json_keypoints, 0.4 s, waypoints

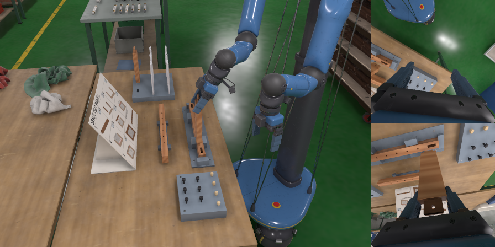R 561 58 272, 46 -19 -87, 37 93 0, 60. L 435 340 246, 0 0 -100, 0 100 0, 94. Base. Camera 1089 1025 982, -36 -73 -59, -89 46 -2
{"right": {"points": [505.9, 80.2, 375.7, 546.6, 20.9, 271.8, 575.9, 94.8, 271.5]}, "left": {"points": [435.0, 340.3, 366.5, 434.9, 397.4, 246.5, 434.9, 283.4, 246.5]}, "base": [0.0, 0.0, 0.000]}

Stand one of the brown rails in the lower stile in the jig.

{"right": {"points": [504.4, 99.6, 365.4, 548.1, 48.0, 261.2, 571.6, 107.5, 261.2]}, "left": {"points": [434.7, 340.3, 366.6, 434.7, 397.3, 246.6, 434.7, 283.3, 246.6]}, "base": [0.0, 0.1, 0.000]}
